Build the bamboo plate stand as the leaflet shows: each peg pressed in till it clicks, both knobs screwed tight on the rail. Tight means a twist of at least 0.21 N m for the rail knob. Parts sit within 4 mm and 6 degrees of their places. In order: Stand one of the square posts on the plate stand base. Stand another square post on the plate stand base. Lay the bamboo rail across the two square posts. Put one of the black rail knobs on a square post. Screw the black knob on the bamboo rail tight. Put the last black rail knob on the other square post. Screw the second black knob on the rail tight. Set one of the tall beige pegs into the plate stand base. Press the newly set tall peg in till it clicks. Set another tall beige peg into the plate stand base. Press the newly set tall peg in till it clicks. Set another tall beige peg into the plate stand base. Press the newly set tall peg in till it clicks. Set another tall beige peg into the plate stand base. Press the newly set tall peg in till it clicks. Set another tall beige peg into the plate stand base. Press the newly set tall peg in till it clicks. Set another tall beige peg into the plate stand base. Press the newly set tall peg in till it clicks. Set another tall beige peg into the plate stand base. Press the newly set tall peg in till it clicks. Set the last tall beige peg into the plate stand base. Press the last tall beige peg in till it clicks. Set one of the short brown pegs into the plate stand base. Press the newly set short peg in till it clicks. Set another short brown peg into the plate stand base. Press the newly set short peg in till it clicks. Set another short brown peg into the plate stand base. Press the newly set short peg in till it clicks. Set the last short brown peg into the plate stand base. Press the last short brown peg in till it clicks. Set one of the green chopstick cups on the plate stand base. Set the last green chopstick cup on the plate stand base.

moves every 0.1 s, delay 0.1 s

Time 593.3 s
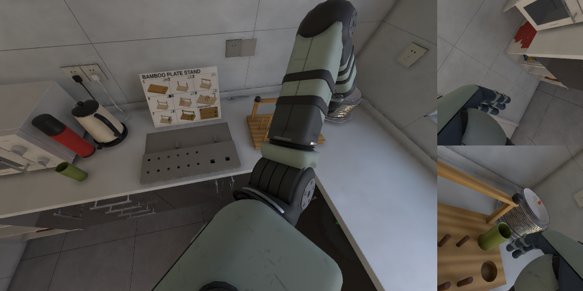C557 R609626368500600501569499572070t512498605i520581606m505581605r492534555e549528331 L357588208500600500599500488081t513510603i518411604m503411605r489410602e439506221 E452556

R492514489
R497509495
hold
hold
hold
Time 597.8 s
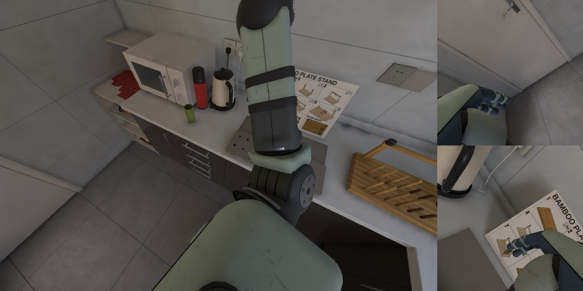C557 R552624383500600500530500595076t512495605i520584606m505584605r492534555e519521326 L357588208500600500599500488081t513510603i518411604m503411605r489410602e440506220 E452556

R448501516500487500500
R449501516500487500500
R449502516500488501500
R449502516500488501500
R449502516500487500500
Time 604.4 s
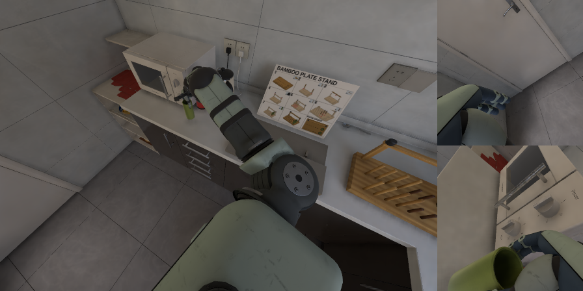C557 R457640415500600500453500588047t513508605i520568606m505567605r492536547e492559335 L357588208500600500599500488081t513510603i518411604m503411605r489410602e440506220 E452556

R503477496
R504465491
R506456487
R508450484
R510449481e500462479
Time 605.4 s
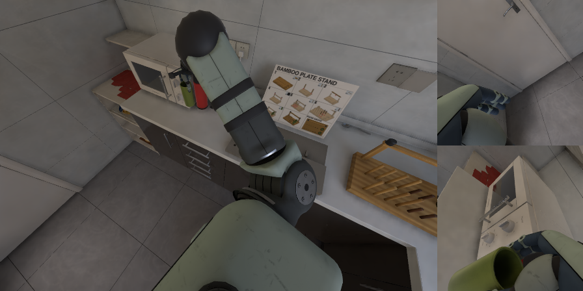C557 R463605404500600500453500588047t513509605i520568606m505567605r492536547e493529320 L357588208500600500599500488081t513510603i518411604m503411605r489410602e440506220 E452556

R502499498
hold
hold
hold
B500499496
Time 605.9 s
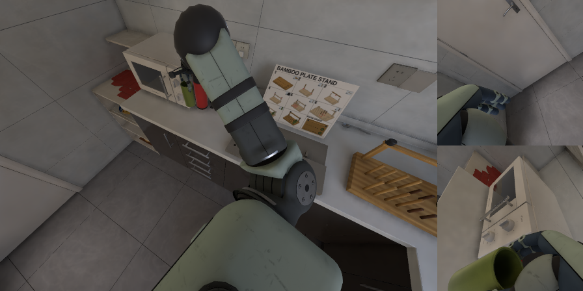C557 R464604402500600500453500588047t513509605i520568606m505567605r492536547e494527318 L357588208500600500599500488081t513510603i518411604m503411605r489410602e440506220 E452556

B499499490
B498498482
B497497474
B496496468
B495495461
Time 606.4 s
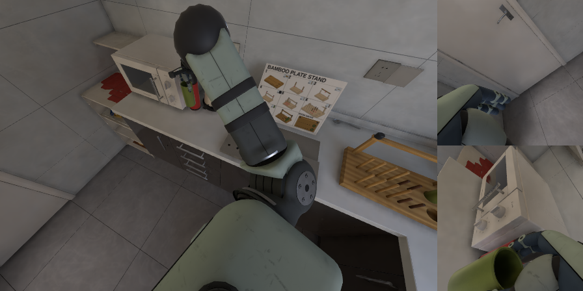C557 R464604402500600500453500588047t513509605i520568606m505567605r492536547e493527318 L357588208500600500599500488081t513510603i518411604m503411605r489410602e440506219 E452556

B494494455
B493493448
B493493442
B492492437
B492492433
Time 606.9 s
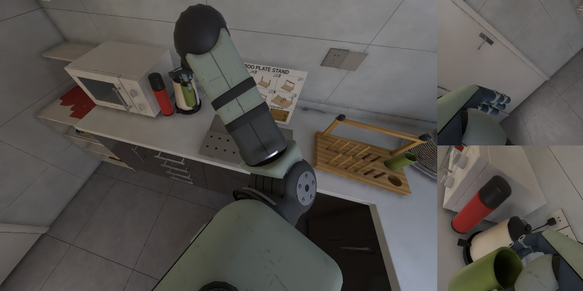C557 R464604402500600500453500588047t513509605i520568606m505567605r492536547e491527318 L357588208500600500599500488081t513510603i518411604m503411605r489410602e440506218 E452556

B491491429
B491491424
B490491422
B490490420
B490490418
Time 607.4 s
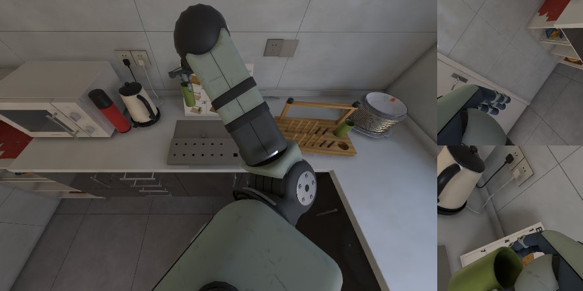C557 R464604402500600500453500588047t513509605i520568606m505567605r492536547e490527317 L357588208500600500599500488081t513510603i518411604m503411605r489410602e440506218 E452556

B490490417
B489490417
B489490418
B490490418
B490490420
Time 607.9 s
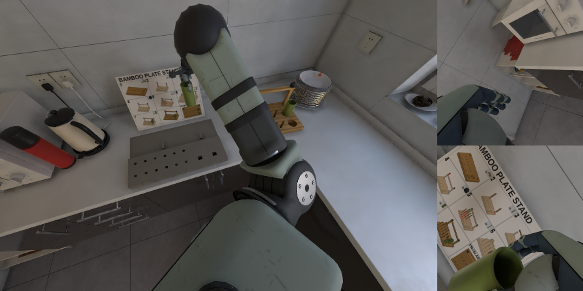C557 R464604402500600500453500588047t513509605i520568606m505567605r492536547e490527317 L357588208500600500599500488081t513510603i518411604m503411605r489410602e440506218 E452556

B490491423
B490491425
B492491430
B492492433
B492493439
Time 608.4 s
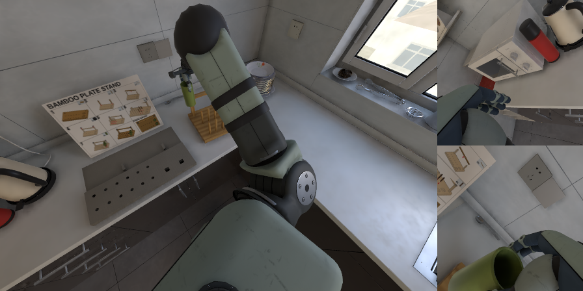C557 R464604402500600500453500588047t513509605i520568606m505567605r492536547e491527318 L357588208500600500599500488081t513510603i518411604m503411605r489410602e439506218 E452556

B493493444
B494493449
B495494455
B495495463
B496497470
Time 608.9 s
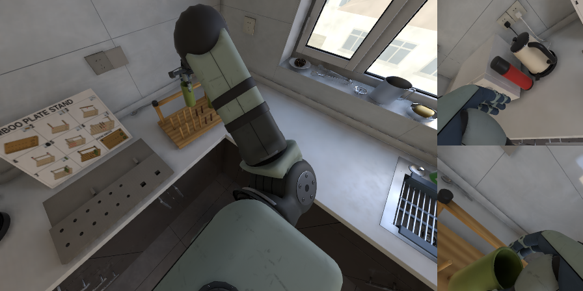C557 R464604402500600500453500588047t513509605i520568606m505567605r492536547e492527318 L357588208500600500599500488081t513510603i518411604m503411605r489410602e439506219 E452556

B497497476
B498498484
B499499491
hold
hold
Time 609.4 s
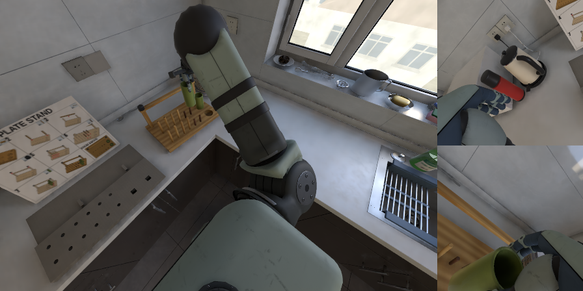C557 R463604402500600500453500588047t513508605i520568606m505567605r492536547e493527318 L357588208500600500599500488081t513510603i518411604m503411605r489410602e440506220 E452556

hold
hold
hold
R506497503500501500500
R511497509500503500500t500515498i499492499m500492498r500501499
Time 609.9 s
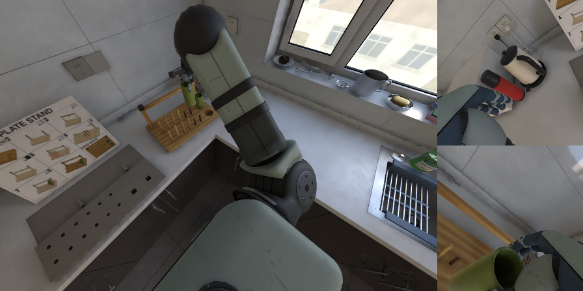C557 R464603402500600500453500588047t513509605i520568606m505567605r492536547e494527318 L357588208500600500599500488081t513510603i518411604m503411605r489410602e440506220 E452556

R517505516500504501500t499513498m500493498
R522515521499506501500t499512499i499493499m501494499
R526525524499507501500t500511499i499494499
R528531525500507501500t501511499i499495499m500495499
R527535524500507501500t501510500i499496500m500495499
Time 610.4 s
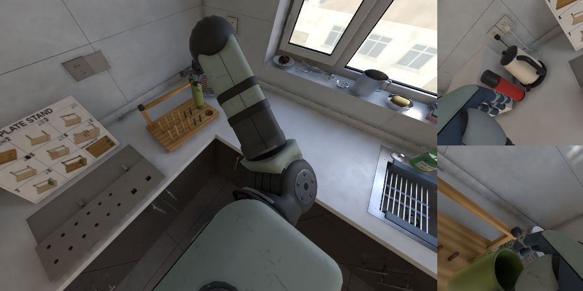C557 R475611413499600499462501593047t512507604i520568605m506567605r492537546e498532326 L357588208500600500599500488081t513510603i518411604m503411605r489410602e440506220 E452556

R524537522500506501500m500496499
R519536517500505501500t501509500
R515533512500504501500r500500501
R509525507
R504517502r500499501
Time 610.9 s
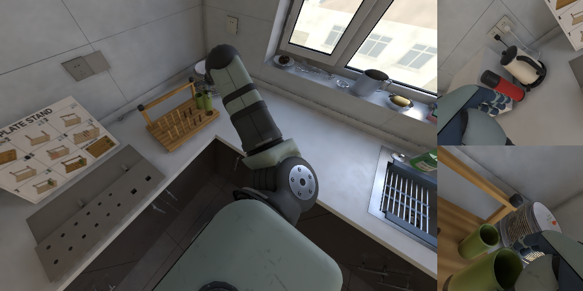C557 R485631423498600498471501596048t512507605i520568605m506567605r492537547e503548338 L357588208500600500599500488081t513510603i518411604m503411605r489410602e440506220 E452556

R501508499
hold
hold
hold
R499503499
R499508500
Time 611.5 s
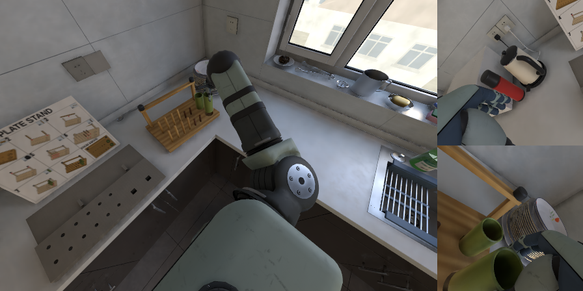C557 R486634424498600499471501596048t512507605i520568605m506567605r492536548e504552340 L357588208500600500599500488081t513510603i518411604m503411605r489410602e440506220 E452556

R500508501
R500506500
hold
R500500498
hold
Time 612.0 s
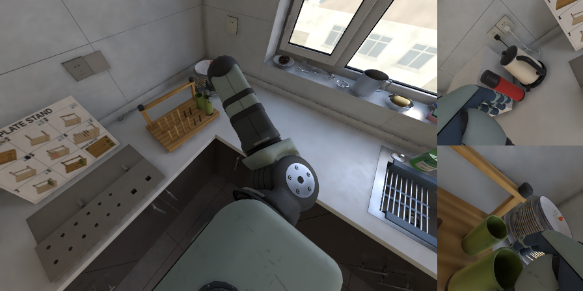C557 R485638424498600498471501596048t512507605i520568605m506567605r492536548e504555340 L357588208500600500599500488081t513510603i518411604m503411605r489410602e440506220 E452556

hold
R500500499
R501502499
R501503498
R500503498
